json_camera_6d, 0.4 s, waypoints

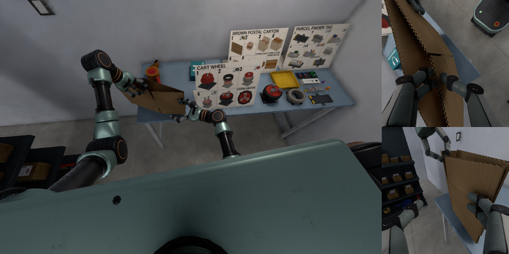R -78 -95 706, -88 -25 41, 42 -82 39, 85, tips 0 -52 145, 12 50 147, -12 50 147. L -253 -178 685, 34 21 92, -59 80 3, 0, tips 0 -2 141, 12 -21 147, -12 -13 144. Base. Camera 814, 0 -43 -90
{"right": {"position": [-0.078, -0.095, 0.706], "rotation": [-0.232, -0.516, -0.825, 0.417, -0.819, 0.395], "gripper": 0.085, "thumb": [0.000, -0.052, 0.145], "index": [0.012, 0.050, 0.147], "middle": [-0.012, 0.050, 0.147]}, "left": {"position": [-0.253, -0.178, 0.685], "rotation": [0.732, 0.555, -0.395, -0.593, 0.805, 0.032], "gripper": 0.000, "thumb": [0.000, -0.002, 0.141], "index": [0.012, -0.021, 0.147], "middle": [-0.012, -0.013, 0.144]}, "base": [0.000, 0.000, 0.000]}

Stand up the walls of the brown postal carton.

{"right": {"position": [-0.081, -0.094, 0.709], "rotation": [-0.238, -0.506, -0.829, 0.374, -0.835, 0.403], "gripper": 0.086, "thumb": [0.000, -0.053, 0.145], "index": [0.012, 0.050, 0.147], "middle": [-0.012, 0.051, 0.146]}, "left": {"position": [-0.247, -0.175, 0.688], "rotation": [0.478, 0.732, -0.485, -0.782, 0.606, 0.144], "gripper": 0.000, "thumb": [0.000, -0.014, 0.134], "index": [0.012, 0.004, 0.136], "middle": [-0.012, -0.001, 0.139]}, "base": [0.000, 0.000, 0.000]}
